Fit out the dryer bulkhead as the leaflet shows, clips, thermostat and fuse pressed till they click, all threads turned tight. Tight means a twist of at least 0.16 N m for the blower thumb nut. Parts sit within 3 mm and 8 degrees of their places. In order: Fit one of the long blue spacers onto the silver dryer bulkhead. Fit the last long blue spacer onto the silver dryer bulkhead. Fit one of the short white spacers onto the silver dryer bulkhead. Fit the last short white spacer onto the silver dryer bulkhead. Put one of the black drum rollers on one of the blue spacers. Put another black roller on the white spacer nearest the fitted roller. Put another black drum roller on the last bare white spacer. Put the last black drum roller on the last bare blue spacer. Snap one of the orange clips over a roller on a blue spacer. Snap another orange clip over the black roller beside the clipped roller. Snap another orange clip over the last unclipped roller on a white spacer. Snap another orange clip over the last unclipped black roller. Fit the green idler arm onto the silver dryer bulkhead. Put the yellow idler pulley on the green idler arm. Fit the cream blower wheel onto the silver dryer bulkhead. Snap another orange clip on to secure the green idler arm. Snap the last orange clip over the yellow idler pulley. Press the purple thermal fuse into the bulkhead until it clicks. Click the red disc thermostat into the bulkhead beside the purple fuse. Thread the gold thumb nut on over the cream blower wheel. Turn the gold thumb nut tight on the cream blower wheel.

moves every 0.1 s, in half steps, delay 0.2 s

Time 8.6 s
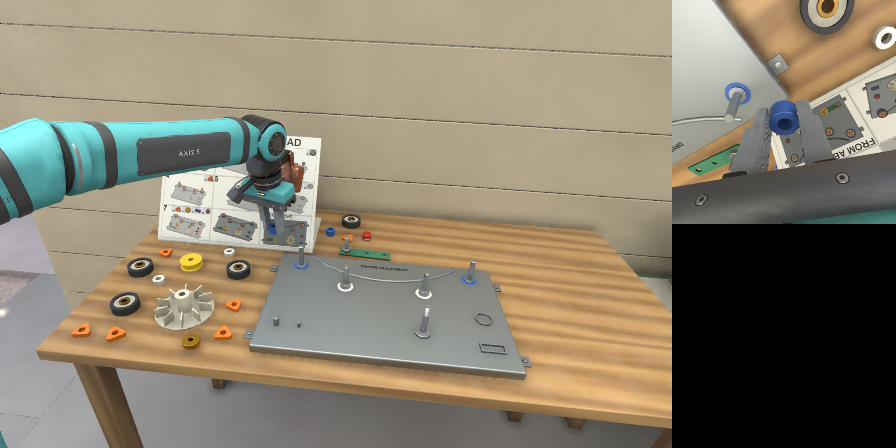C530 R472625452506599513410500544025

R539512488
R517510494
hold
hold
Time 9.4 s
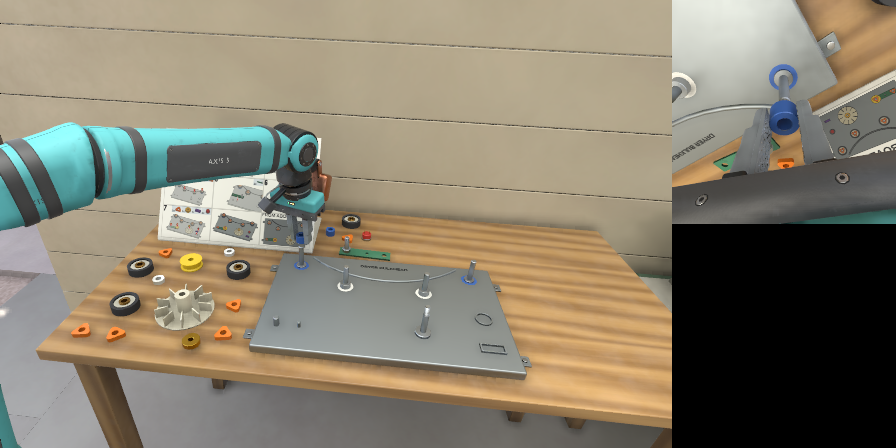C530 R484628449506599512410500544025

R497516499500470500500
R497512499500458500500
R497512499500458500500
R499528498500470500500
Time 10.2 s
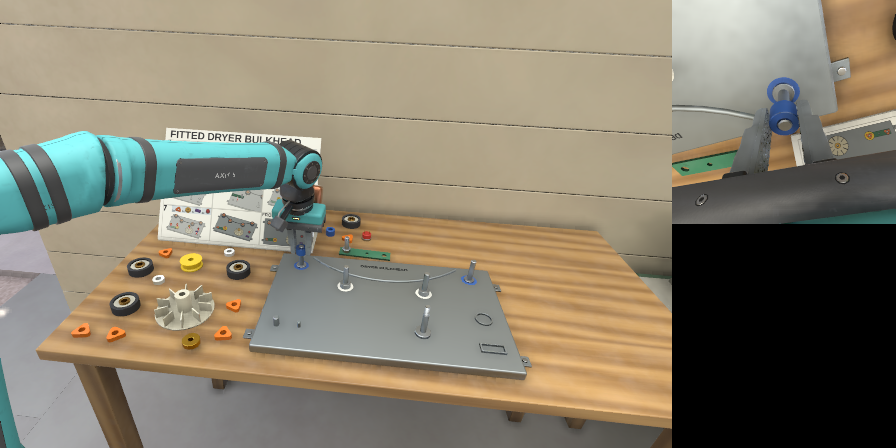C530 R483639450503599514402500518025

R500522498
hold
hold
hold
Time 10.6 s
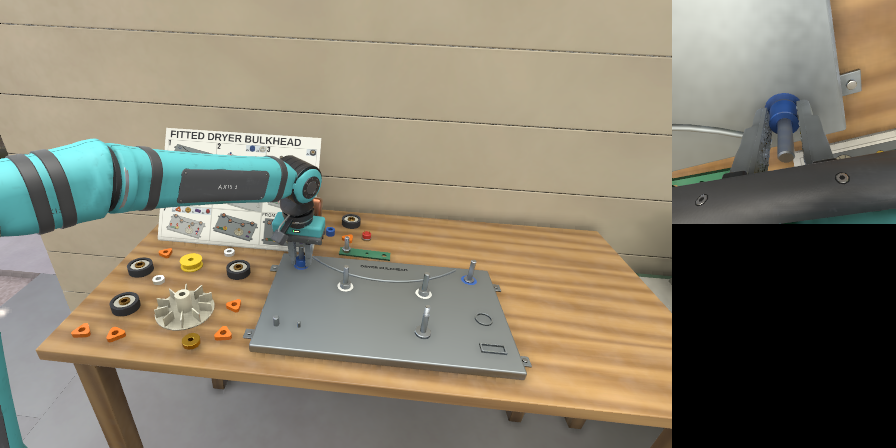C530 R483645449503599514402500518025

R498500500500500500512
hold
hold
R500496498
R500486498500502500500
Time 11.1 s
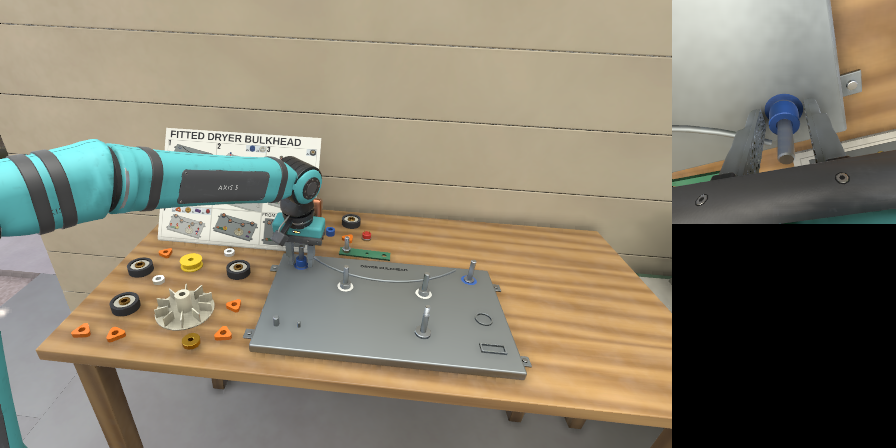C530 R483645450502599514402500518037

R500466498498506500500
R500446500496516501500
R500430502492528502500
R505426505490536502500
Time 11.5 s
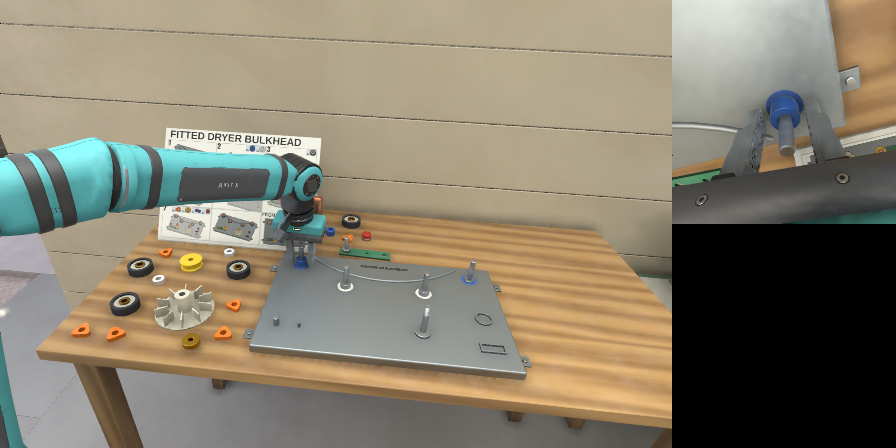C530 R484641449503599512402500521037

R511426511488540503500
R520430516489540504500
R530434520488542507500
R542444522488542508500
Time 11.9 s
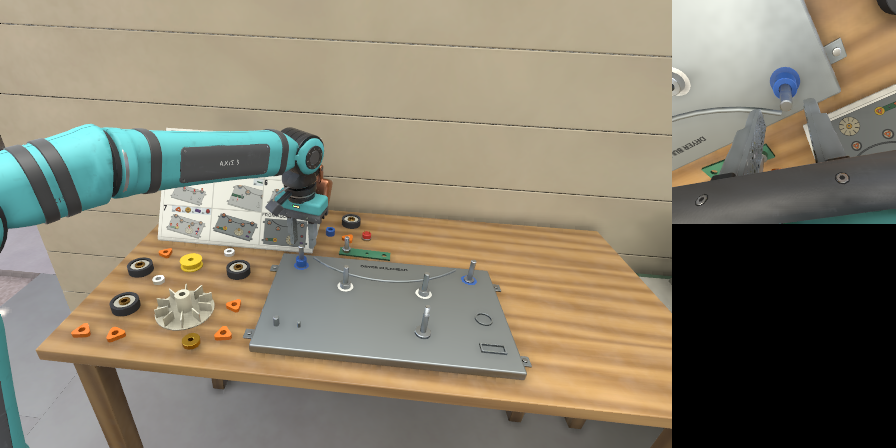C530 R486629451503600505410500543037

R551456522491542508500
R559468521490540507500
R564476519490540507500
R567484519491540508500
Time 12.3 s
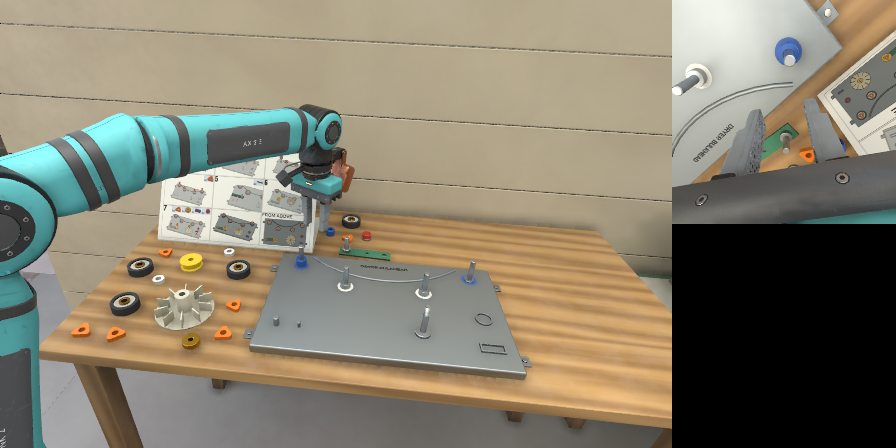C530 R494620455499600499424500565037

R568492521493542510500
R566494522493542510500
R566496527493542509500
R558496535493540510500
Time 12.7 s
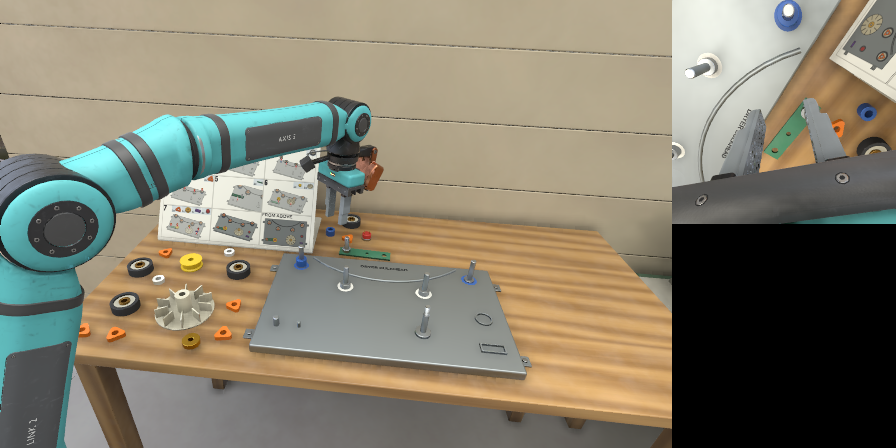C530 R507619459492600495443500582037

R549498546494540510500
R534500556496540512500
R514502567497542512500
R493506570498542512500
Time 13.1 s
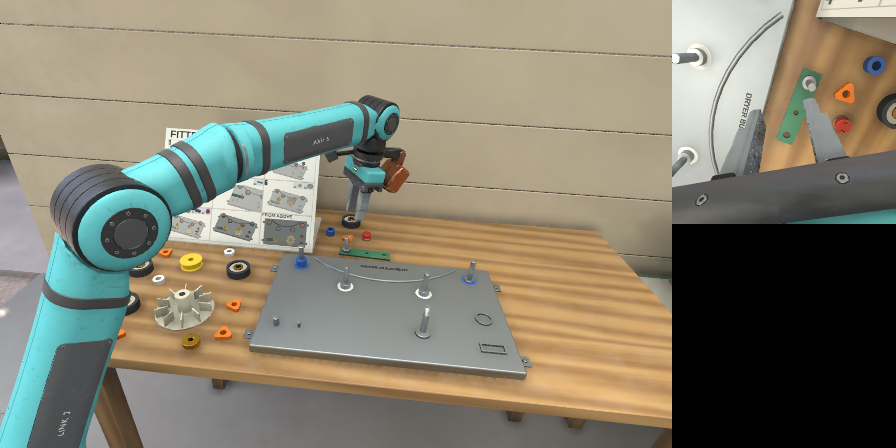C530 R516619467484599494465500594037

R477508572497540512500
R467516566497540512500
R460520562500540512500
R458530556501542512500
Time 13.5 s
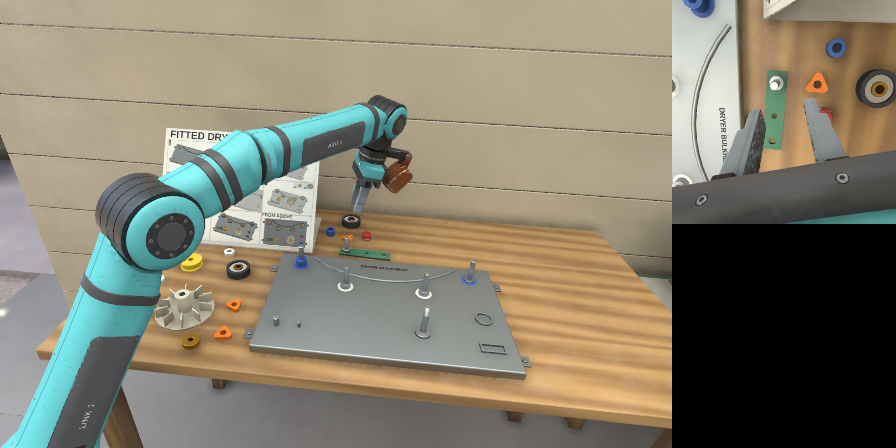C530 R514621480476597497490501600037

R458538551502542512500
R463548541502542512500
R471558533503540512500
R481554521504536512500
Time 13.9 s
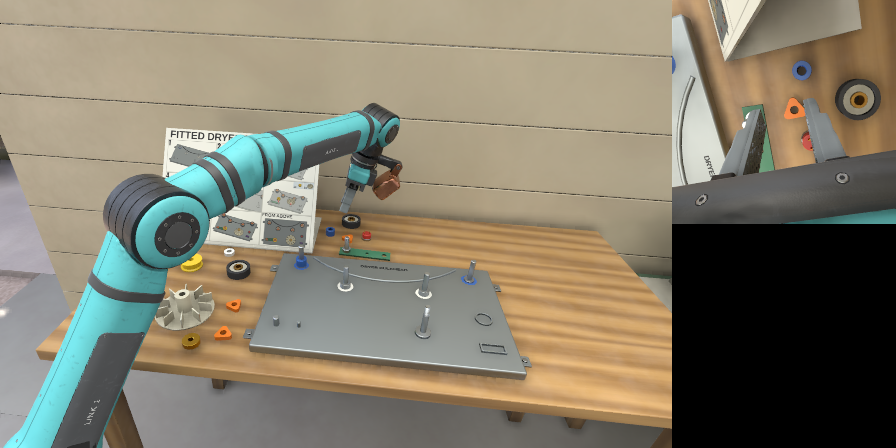C530 R507628489469595505516500599037

R489546513504526507500
R495530504504516505500
R496514501
R497502499500502500500
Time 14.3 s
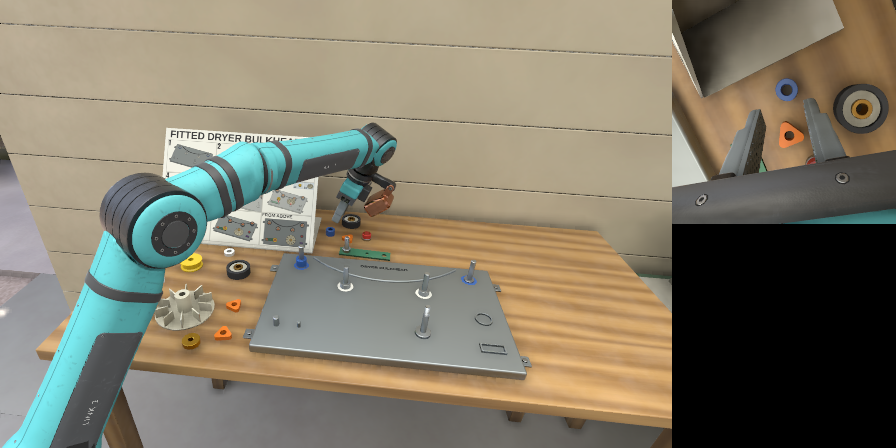C530 R505638492465593512533500594037

hold
hold
hold
hold
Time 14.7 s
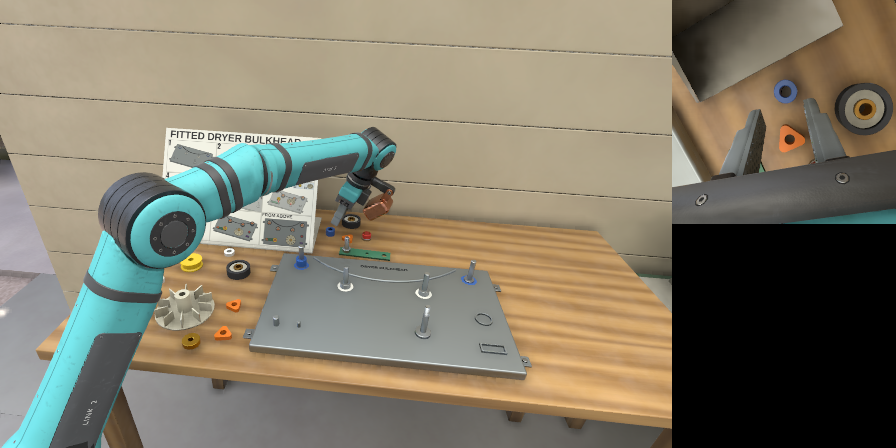C530 R505638492465593513534500594037

R489518506
R483542511
R475558513
R476556511
R482536504
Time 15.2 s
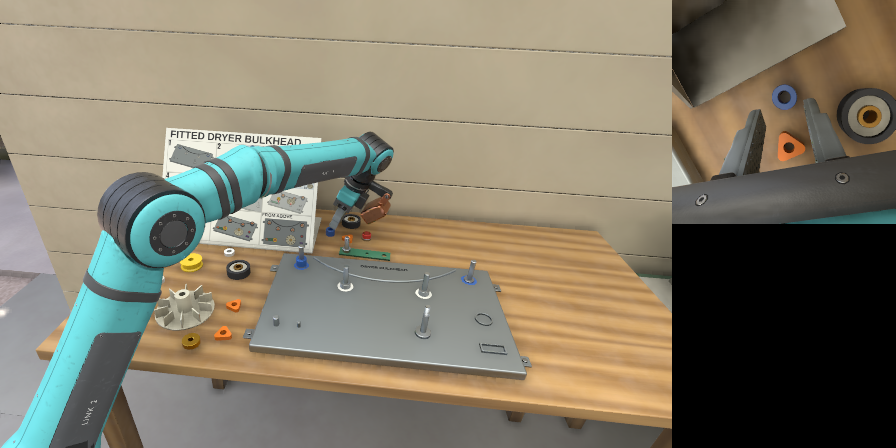C530 R503645494465593513534500594037

R488518502
hold
hold
hold
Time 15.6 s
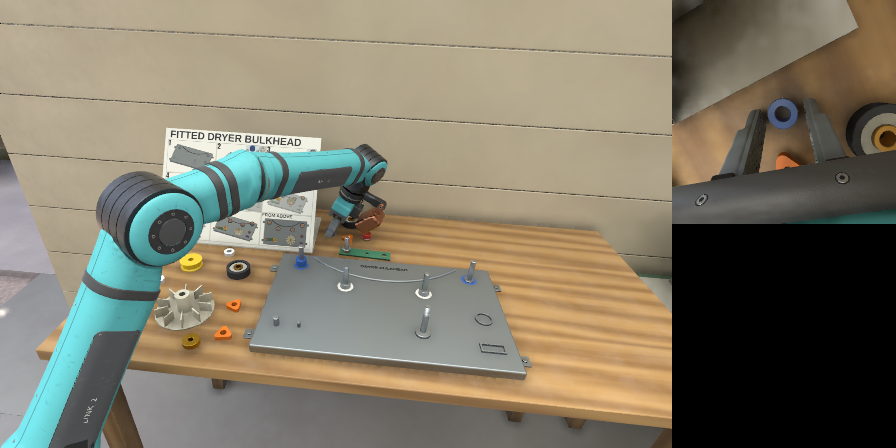C530 R501650494465593513534500594037

R499496498500500500463
hold
hold
hold
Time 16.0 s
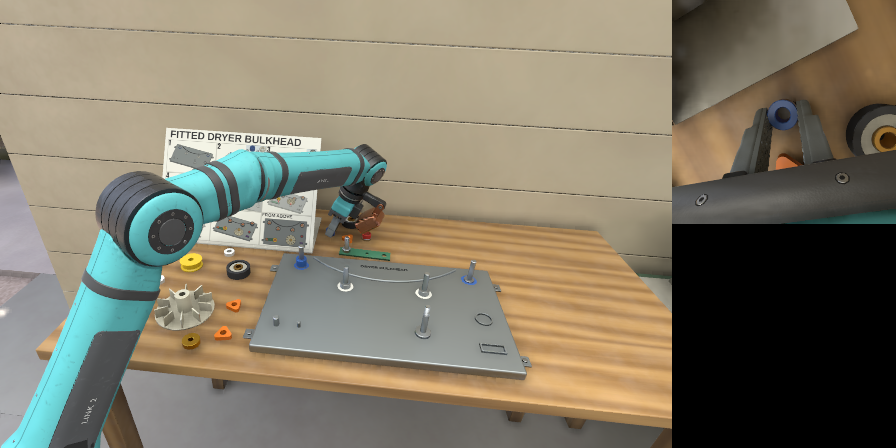C530 R501650494465593513534500594023

R499490498
R503478497
R516466490500502500500
R532462478
R553466464500504500500
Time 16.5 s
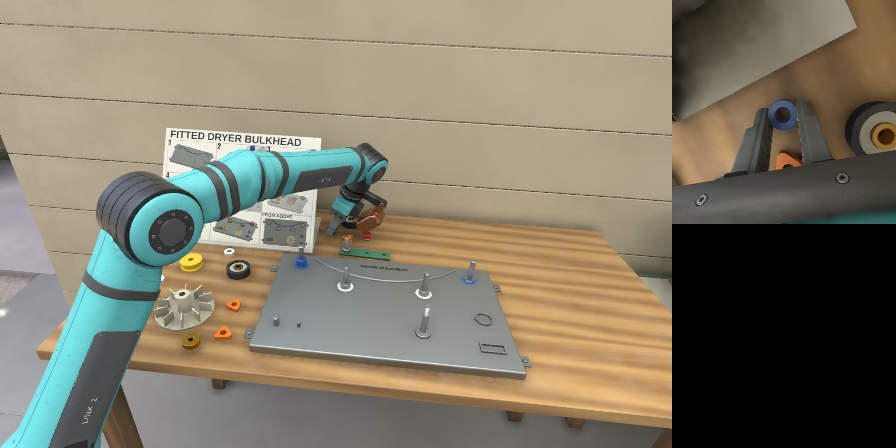C530 R502647494465593513534500594023

R569470451500504500500
R585472442500506500500
R593472436500506500500
R598472433500506500500
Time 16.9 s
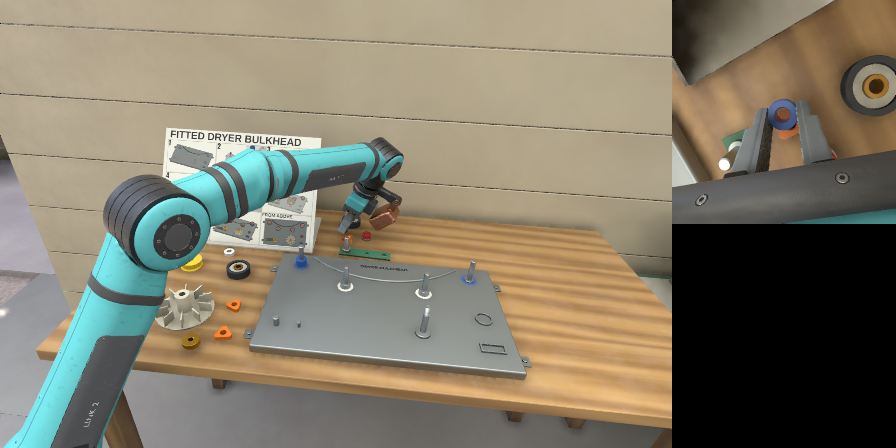C530 R513642486465593514537500593023

R599472431499506498500
R601474430499506498500
R601474431500506500500
R600474429500506500500
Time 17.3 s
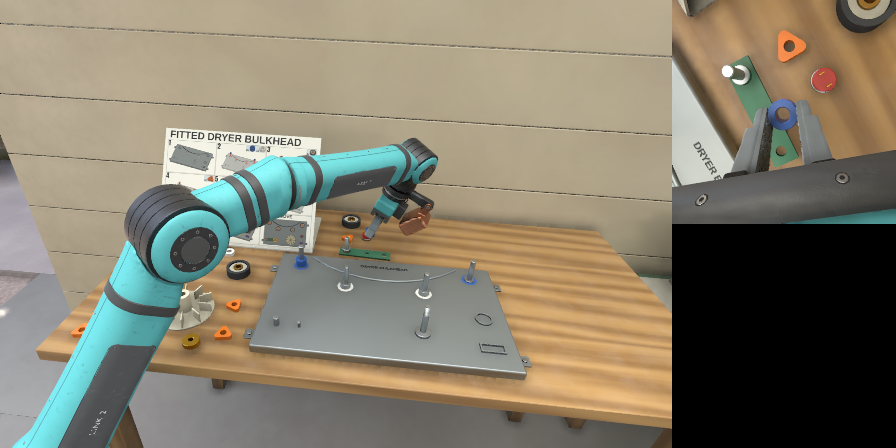C530 R534638473466593515541500591023

R600474430500506500500
R600474431499508498500
R600472430
R600472431500506500500
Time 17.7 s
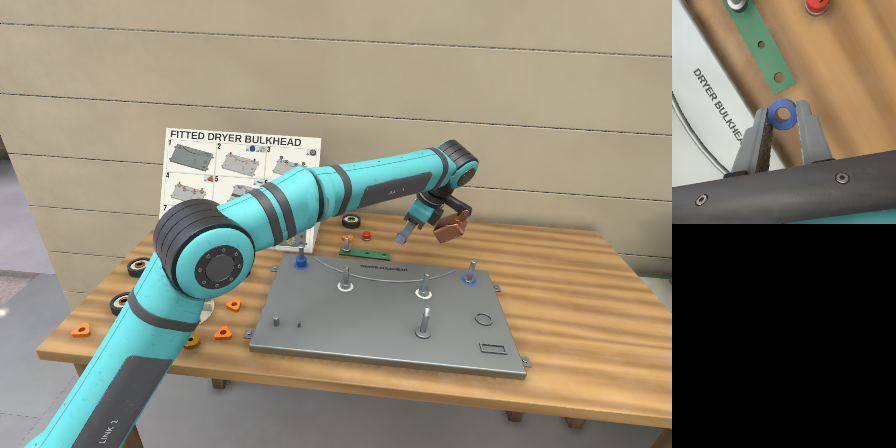C530 R550634462466593517544500590023

R599472430500506500500
R596476433500506500500
R587476438500506500500
R576480447
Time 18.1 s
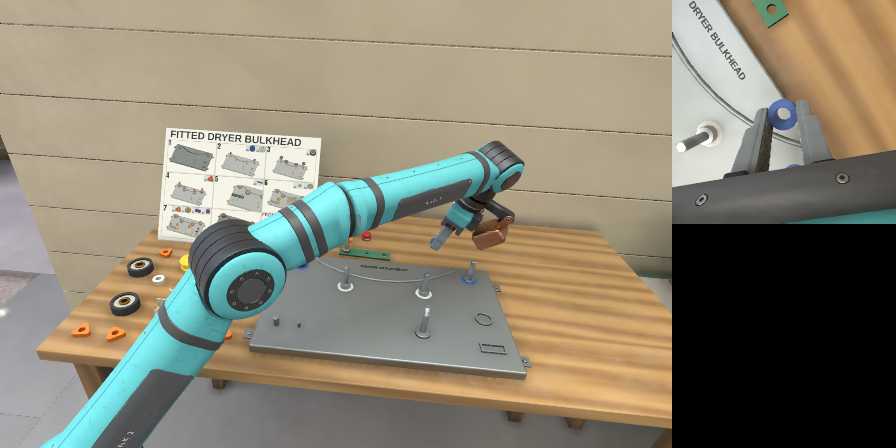C530 R570630448467593518548500588023

R563484456500504500500
R548492466
R532498475
R517500486
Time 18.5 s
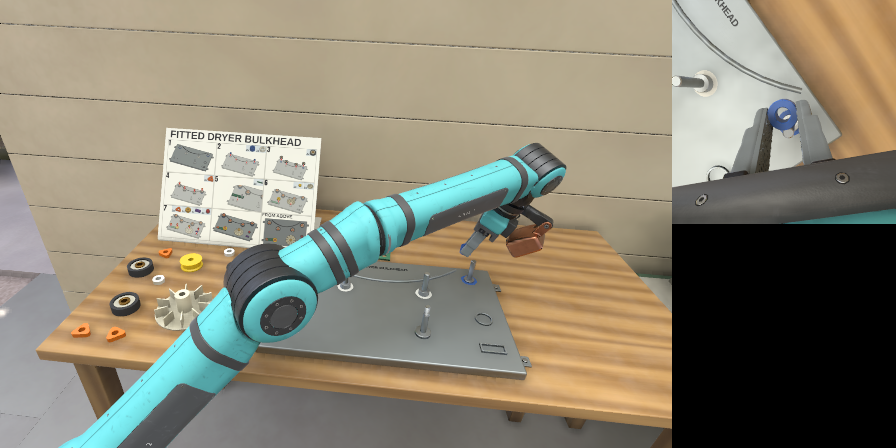C530 R581628442467593519550500587023

R506500494
hold
hold
hold
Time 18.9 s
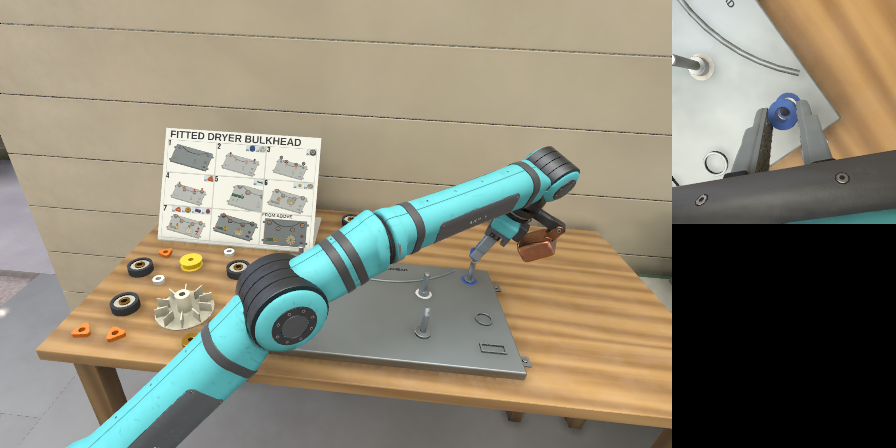C530 R583628440467593519550500587023

hold
hold
R496494500
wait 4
R497504499
R496510498500504500500
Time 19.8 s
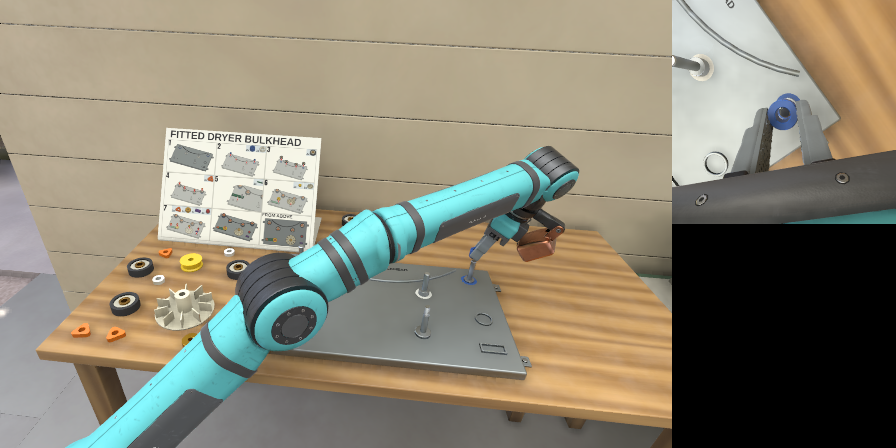C530 R583628440467593519550500587023

R496514498500516500500
R498512497499532498500
R499510498499542498500
R497510499501542497500
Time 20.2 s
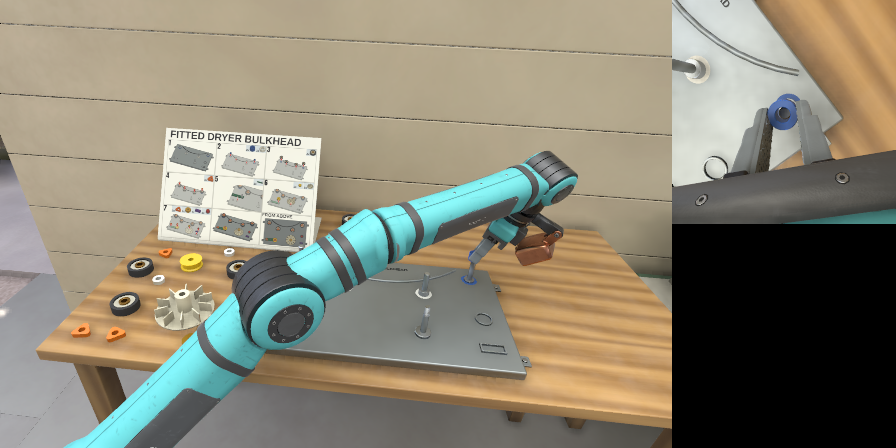C530 R583631440469593521557500582023

R497526500502530499500
R499540499
R499556499
R499554499
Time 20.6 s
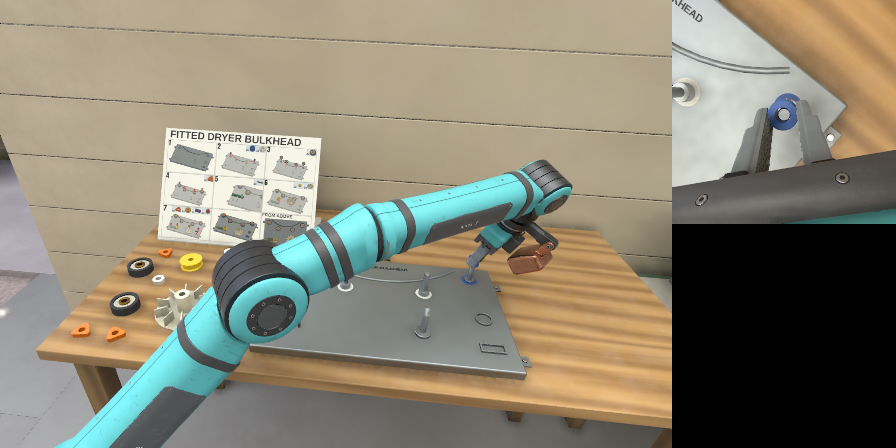C530 R583636440474593527572500569023

R496538499
R499518499
hold
R499500499
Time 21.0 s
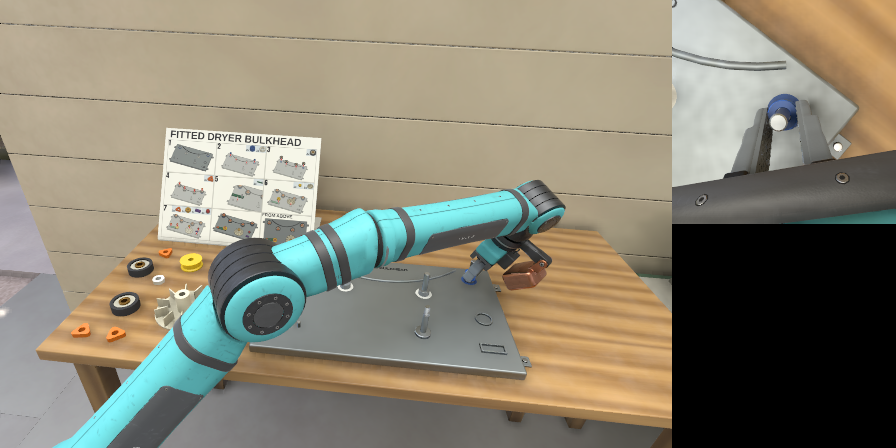C530 R583644440474593527572500569023

hold
hold
R499500499500500500514
hold
hold
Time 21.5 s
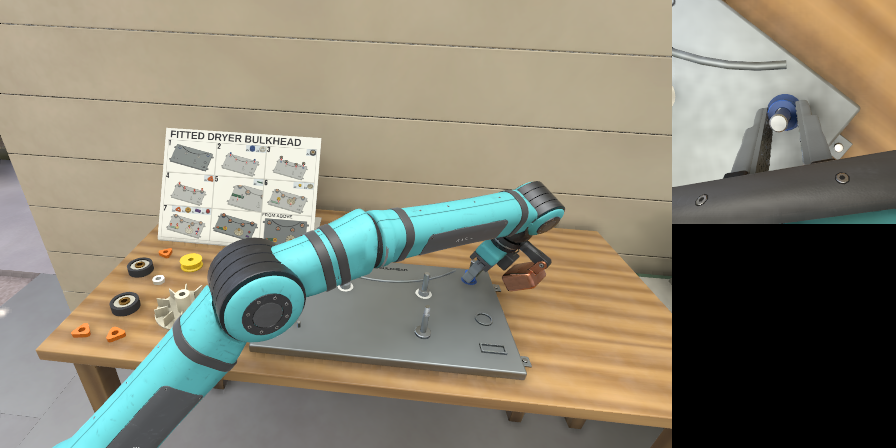C530 R583644440474593527572500569033

hold
R497490500499500499500
R497474500
R490454504499500499500
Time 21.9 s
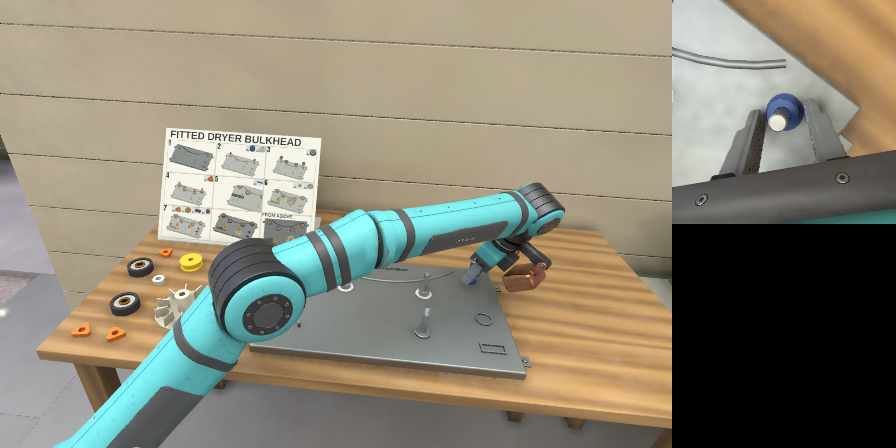C530 R583645440474593527572500569037

R468436519497500497500
R441434538496500496503
R414452556494500494500
R397474562494500494500
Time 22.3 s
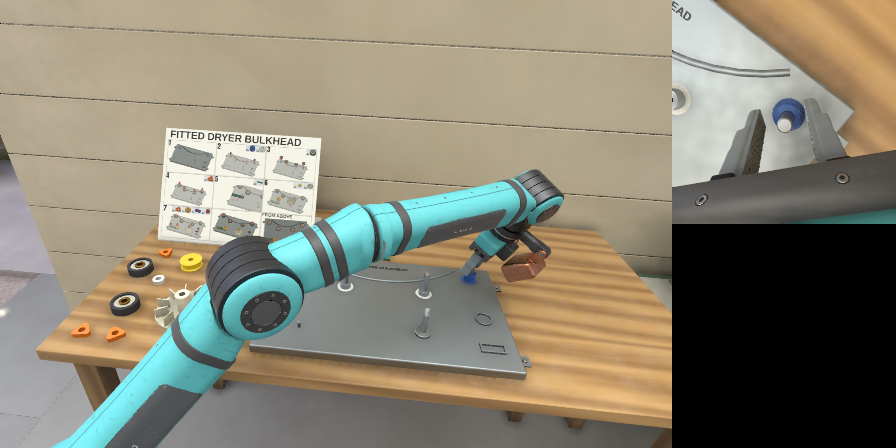C530 R579636443475593526572500569040

R387490561493500493500
R382494554493500493500
R378496547493500493500
R376496540494500494500
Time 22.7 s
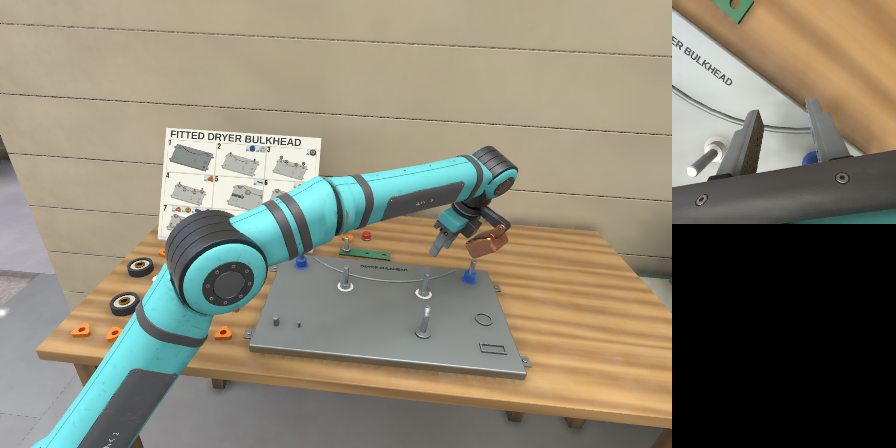C530 R560633454479595522572500569040

R375496533494500494500
R373496529494500494500
R372496522494500494500
R369496519494500494500
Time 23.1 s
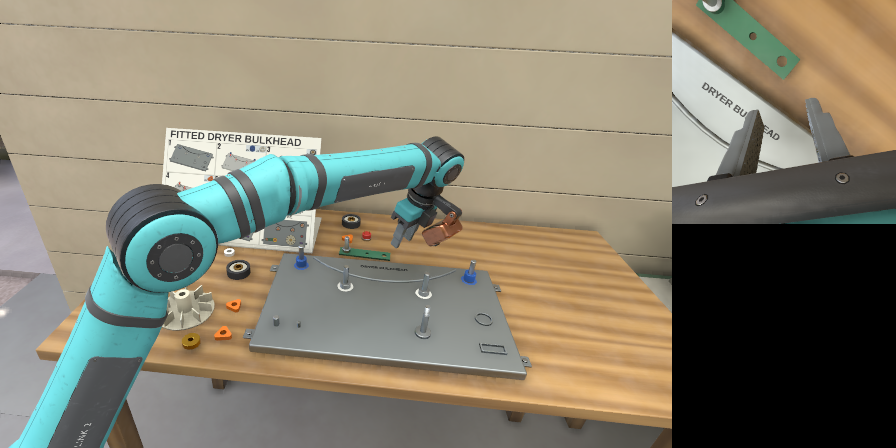C530 R538634460483597518572500569040

R370496512493500493500
R370496509493498493500
R370496506494500494500
R371496505494500494500
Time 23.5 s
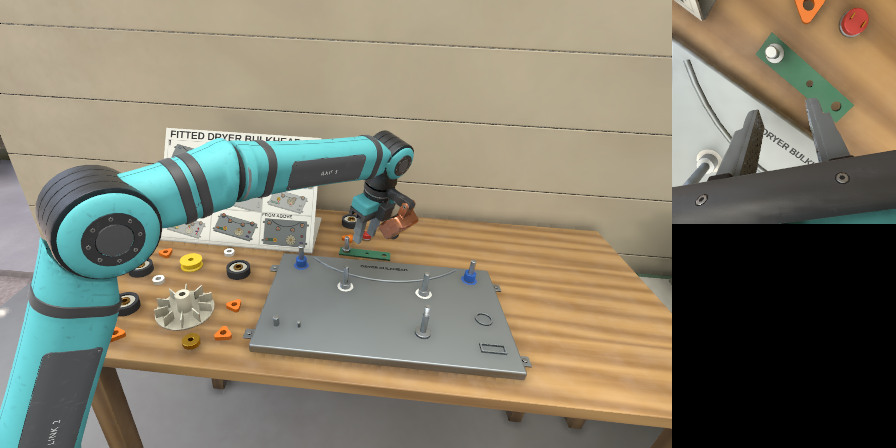C530 R515634463487598514572500569040

R368496502494500494500
R370494501494498494500
R368496499494500494500
R370496500494500494500
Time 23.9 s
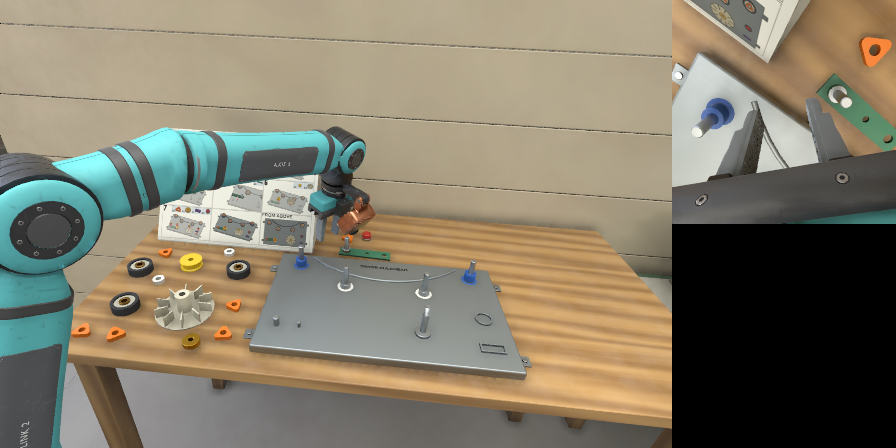C530 R493634464490599510572500569040

R370496500494500494500
R370496500494500494500
R371496502494500494500
R370498506494500494500
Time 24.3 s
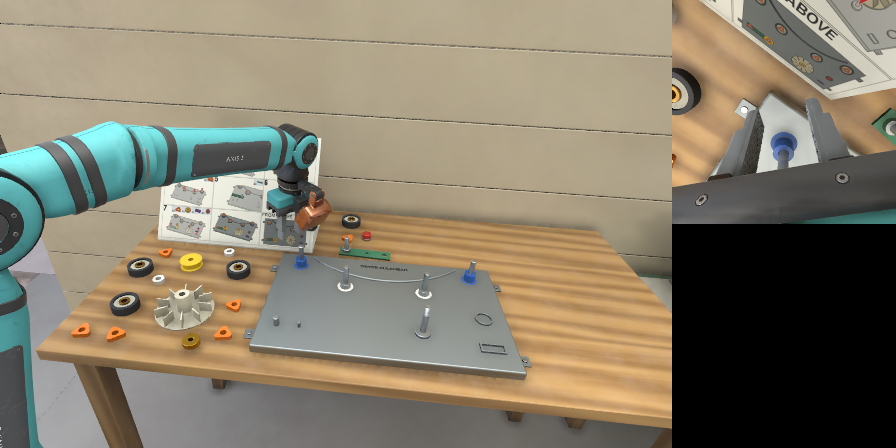C530 R470634464494600507572500569040

R371502508494500494500
R376508509493500496500
R394522510493500496500
R417536509494498497500
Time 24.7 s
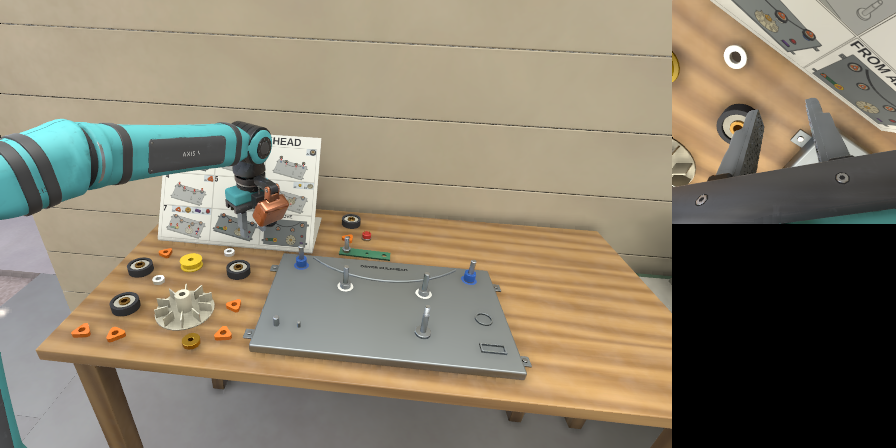C530 R447635465498600503573499569040

R448540506497500497500
R473536502
R490520499500500500500
hold
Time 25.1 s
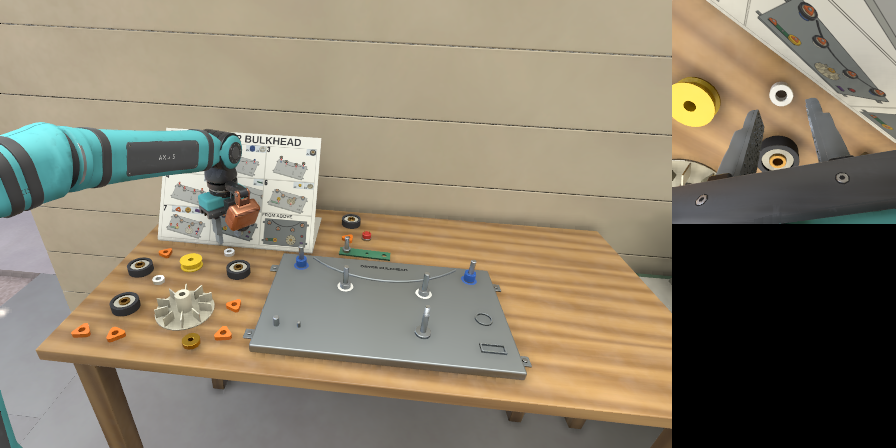C530 R436641467500600500573500569040

hold
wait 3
R501498499
R503498497
hold
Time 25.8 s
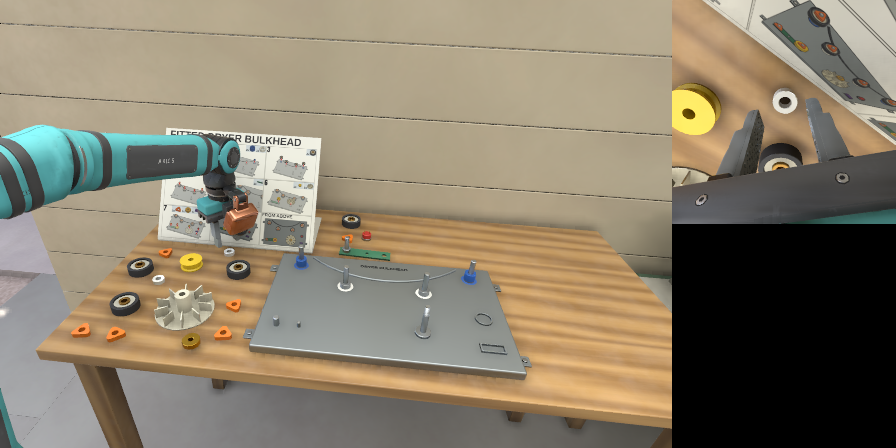C530 R435643467500600500572500569040

hold
hold
R501512499
R501528499
R501538499
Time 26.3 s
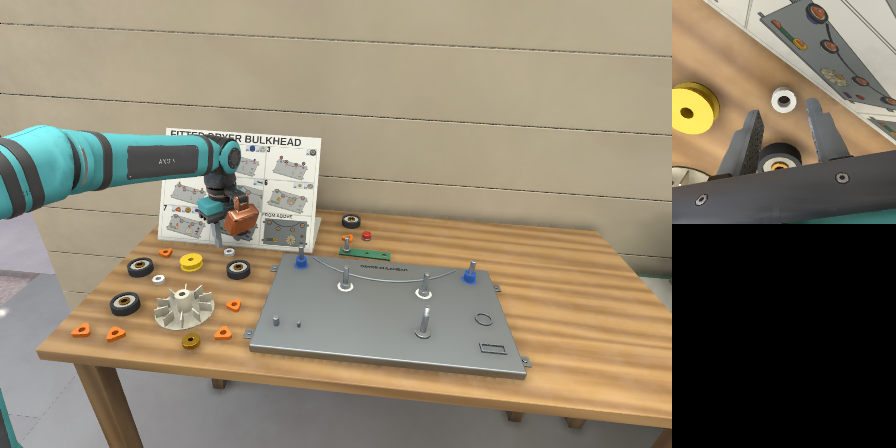C530 R436643466500600500572500569040

R499536499
R499526499
R499514499
hold
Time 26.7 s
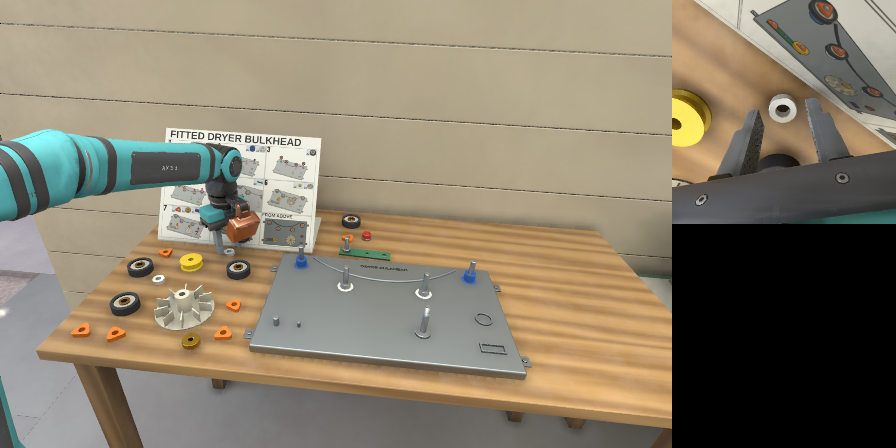C530 R436650466500600500572500569040

R500498497
R500498497500500500460
hold
hold
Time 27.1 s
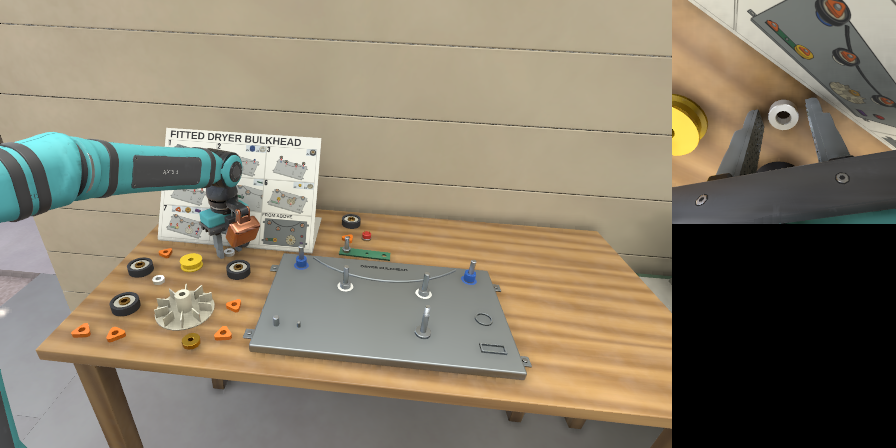C530 R436651466500600500572500569038

hold
R499484499
R501464499
R507434496
